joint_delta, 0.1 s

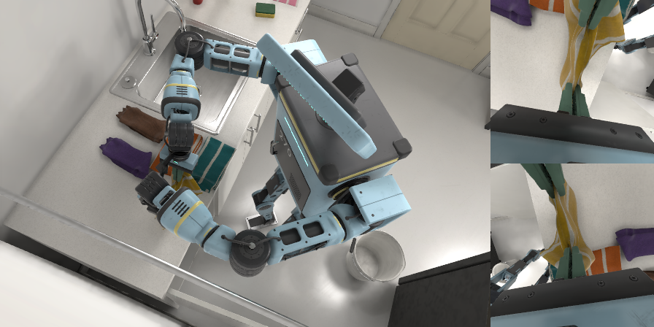R joints 98 35 -92 110 83 -76 26, 441 -97 1065, 19 18 -97, 76 -65 3, 3. L joints 101 6 -96 66 100 -83 -72, 511 -12 1063, -2 -9 -100, -75 66 -4, 4. Torso joints 522. Base. Camera 465 394 2173, -21 -38 -90, -94 34 7

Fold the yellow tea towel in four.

R505456494524467487574497 L505572498605489522527496 B500500500
